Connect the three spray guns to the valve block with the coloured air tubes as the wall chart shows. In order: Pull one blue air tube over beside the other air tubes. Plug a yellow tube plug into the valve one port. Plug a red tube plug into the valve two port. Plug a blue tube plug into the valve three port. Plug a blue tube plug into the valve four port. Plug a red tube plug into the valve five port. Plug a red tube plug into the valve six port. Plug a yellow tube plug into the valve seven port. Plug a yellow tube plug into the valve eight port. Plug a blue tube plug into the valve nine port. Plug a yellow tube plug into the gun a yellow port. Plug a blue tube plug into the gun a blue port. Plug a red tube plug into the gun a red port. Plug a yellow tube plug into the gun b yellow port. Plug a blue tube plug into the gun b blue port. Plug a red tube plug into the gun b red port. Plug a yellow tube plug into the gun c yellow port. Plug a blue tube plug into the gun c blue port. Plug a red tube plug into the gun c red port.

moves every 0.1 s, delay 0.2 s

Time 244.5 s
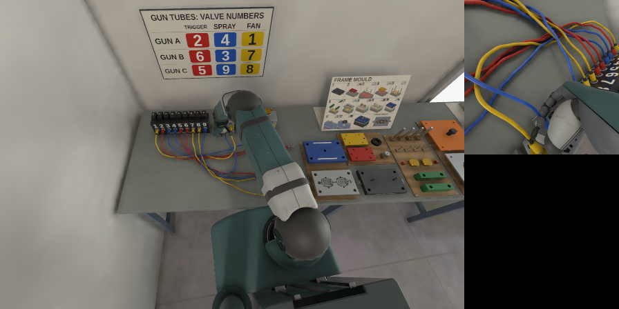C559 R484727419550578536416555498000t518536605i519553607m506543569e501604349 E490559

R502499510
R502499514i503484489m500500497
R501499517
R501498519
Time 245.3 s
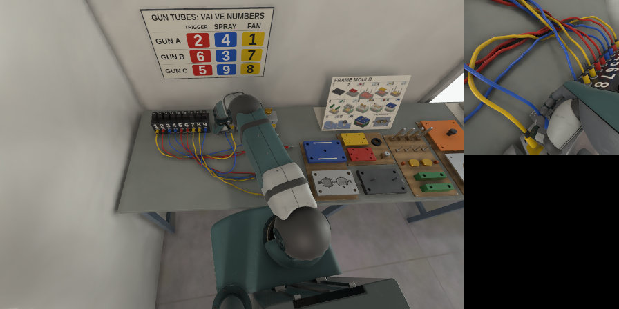C559 R485727424551578536417555497000t519537604i519553607m506544563e503608351 E490559

R502498513
hold
R501498510
R500498505
R499498500
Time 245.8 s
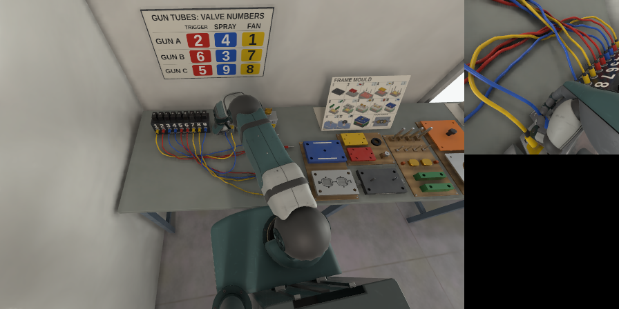C558 R485727424551578536417555497000t519537604i519554607m506544563e503608351 E490559

R499499497
R499499497
R499499498
hold
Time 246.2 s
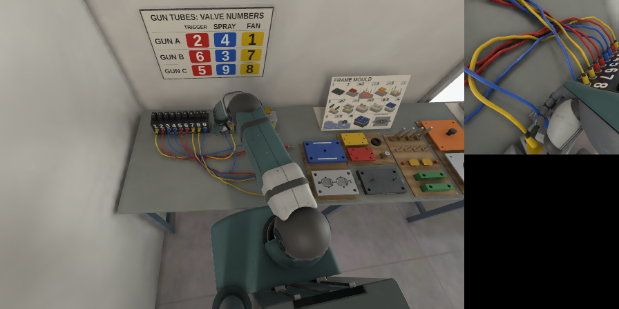C559 R484727422550578537416555498000t519537605i519554608m506544563e502606349 E490559

hold
R500500500t501514492i503485490
R500500501t500506497i501496495m500500504
Rt499496501i499508499m500499509
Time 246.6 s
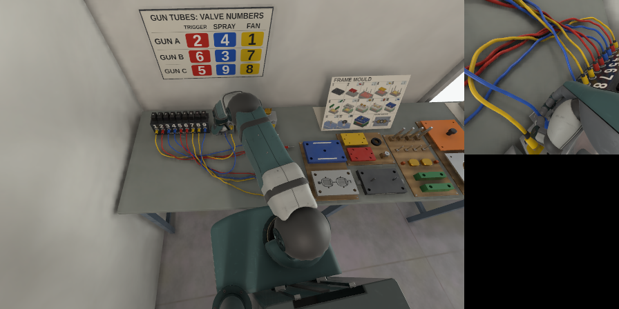C559 R484727422550578536416555498000t519537605i519553608m506544563e502606349 E490559

R499498500t499491503i498512500m500499509
R495492495500499500500t499489503i498512500
R492484488501500501500t499493501i499507501
R495474479502505503500t500498499i500502500m500500502
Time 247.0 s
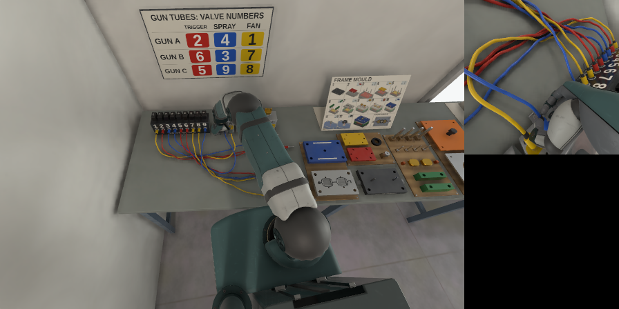C559 R483726422550578536416555498009t518529608i518565608m506543572e501604349 E490559

R503471473504512506500
R519479478505519508500t500501499i500499500
R535491486505524509500
R543499493505526510500
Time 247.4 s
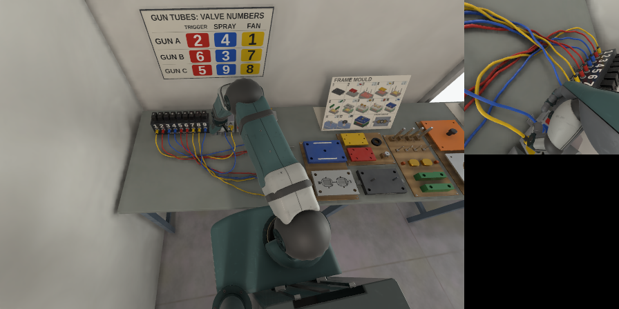C559 R485716413549580533413548513012t517527607i517567608m506543574e502588346 E490559

R545501495505527510500
R545502495505526510500
R546501495506526511500
R546502495506526511500
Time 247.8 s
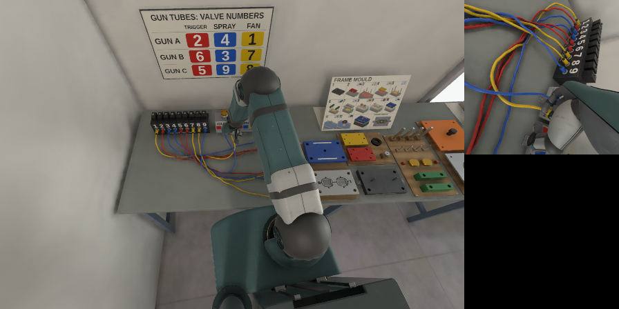C559 R502716409547586521419533549012t517528606i517566608m506543574e512583346 E490559

R546503495506526511500
R547503495507525511500
R547505495507525511500
R547511494507523510500
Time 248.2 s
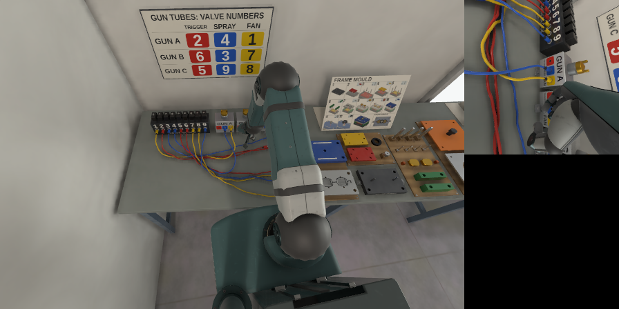C559 R521717407539591513440515578012t517528606i517566608m506543574e523581348 E490559

R545518494506520508500
R536518495504515506500
R525514498503510504500
R513507499
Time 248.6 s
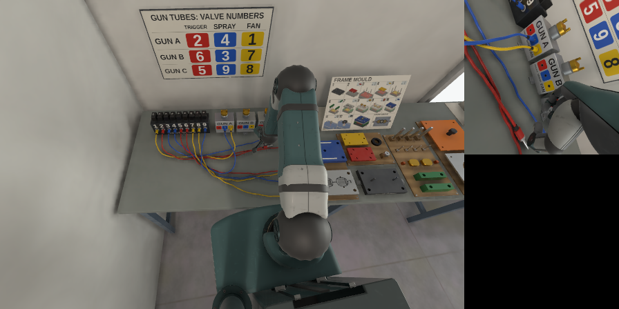C559 R537723404530595510464502593012t517528606i517566608m506543574e534587350 E490559

R505503499500501500500
hold
R501500500500500500500
hold
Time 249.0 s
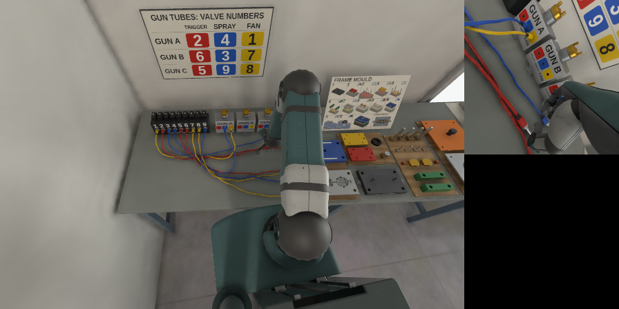C559 R541725404530595510468500595012t517528606i517566608m506543574e536589351 E490559

R500505500
R499509501
R499512501500499499500
R500512501
R500512501501499499500
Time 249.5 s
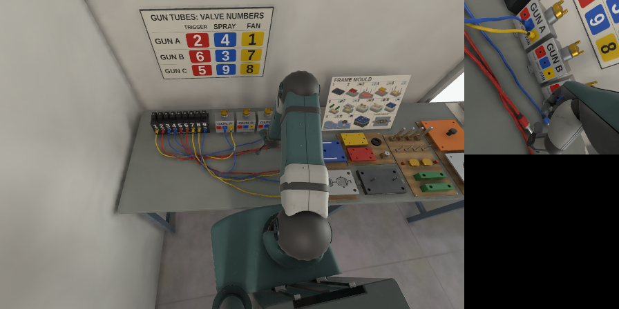C559 R540728404530595510468500595012t517528606i517566608m506543574e536592351 E490559

R500512501
R499512502
R499511503
R497508507500499500500
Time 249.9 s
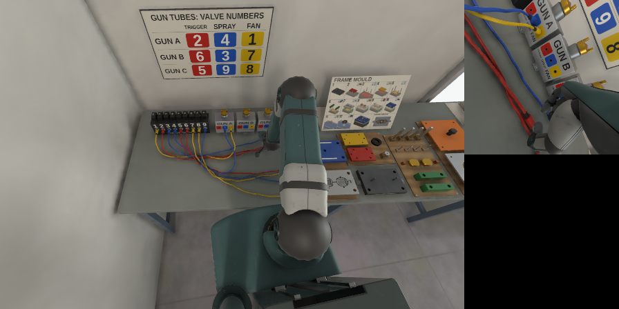C559 R540733405531595511467500594012t517528606i517566608m506543574e536597353 E490559

R496505509
R497505508
R498507505
R499505503
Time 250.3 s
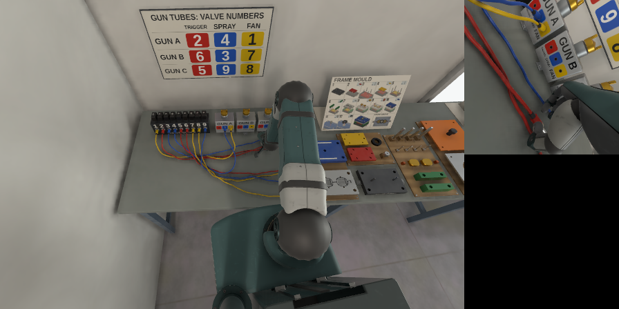C559 R539736408530595511466500594012t517528606i517566608m506543574e535600353 E490559

hold
hold
Rt501505500i501495500
hold
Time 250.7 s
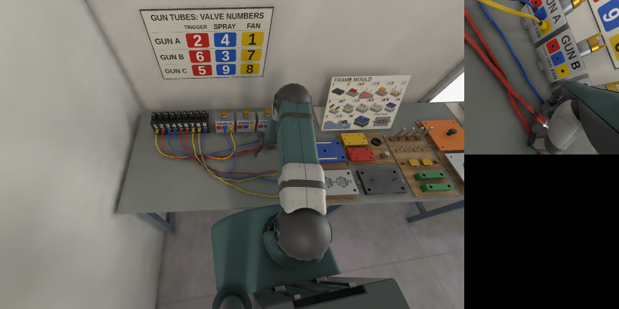C559 R539737409530595511466500594012t517527606i517566608m506543574e535602354 E490559

Rt500504500i500495500
Rt500503500i500495500
Ri501495500
Rt500502500i501495500
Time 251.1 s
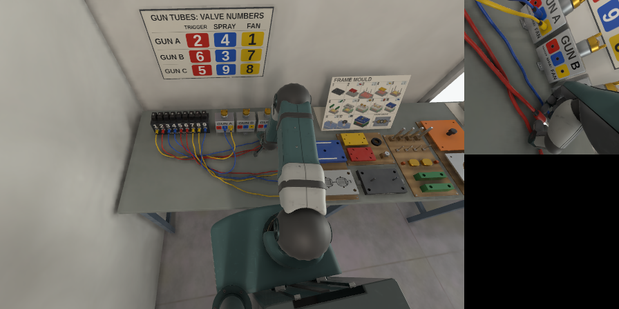C559 R539737409530595511466500594006t517531607i518561608m506543574e535602354 E490559

Rt500500499i500498499
Rt501504498i501494497m500500498
Rt501508496i502491495m500500497
Rt501509496i502490495m500500497
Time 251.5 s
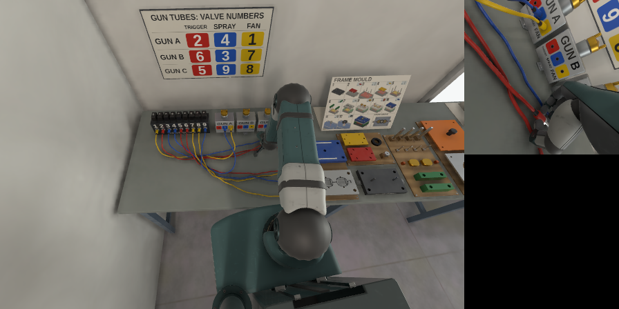C559 R539737409530595511466500594004t517532607i518559608m506543574e535602354 E490559

Rm500500497
Rm500500497
Rm500500497
Rm500500497
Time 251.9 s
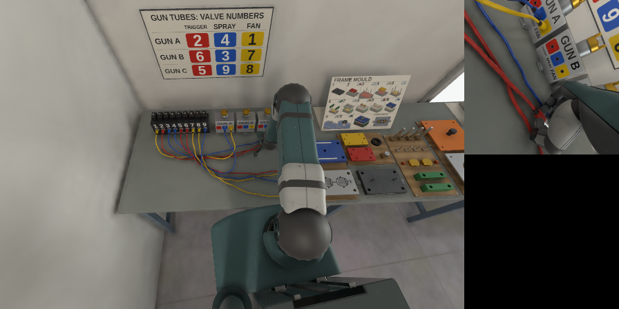C559 R539737409530595511466500594001t518534605i519558608m507543570e535602354 E490559

hold
Rt501508497i502490495m500500497
hold
hold
Rm500501498
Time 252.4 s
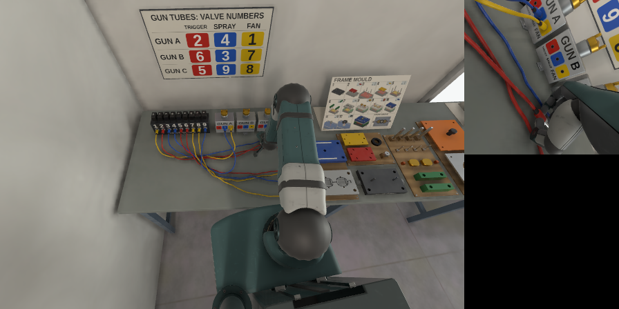C559 R539737409530595511466500594001t518535606i519558609m507543566e535601354 E490559

R500498499t501511495i502487493
R500490499t501513493i502485490
R499479500499498499500t501514493m500501499
R499466500497496497500i501485490
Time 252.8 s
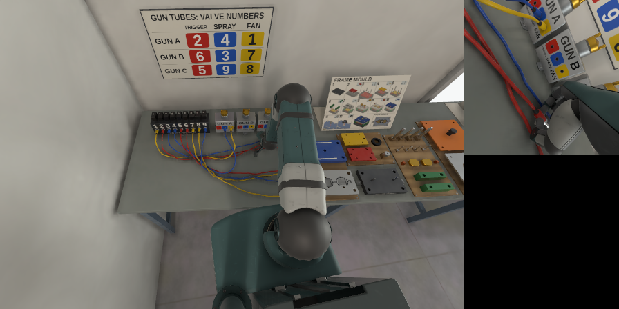C559 R539737409530595511466500594001t518535606i520557609m507544564e535600353 E490559

R495461501496493496500i501485490
R483465501494488494500
R470475500492483492500
R460487500491480492500
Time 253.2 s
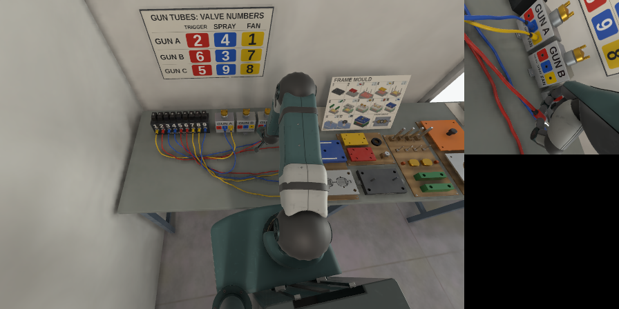C559 R537723409534594510459505591001t517535605i519557609m507545563e532586350 E490559

R455496500492479492500
R454500500493479492500
R453500500493478492500
R453500499493478492500
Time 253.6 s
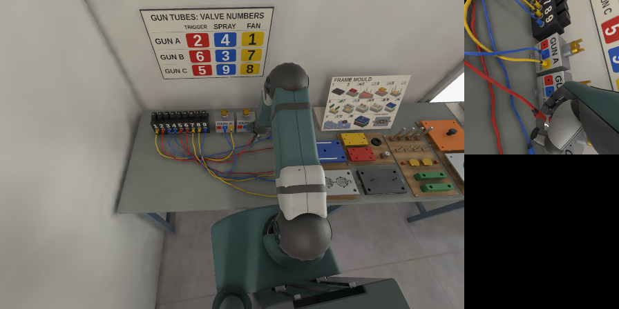C559 R521718409542590510437521574001t517535606i518557609m507545563e522583348 E490559

R453499499494479493500
R453499499494479493500
R453500499494479493500
R452500499494478493500
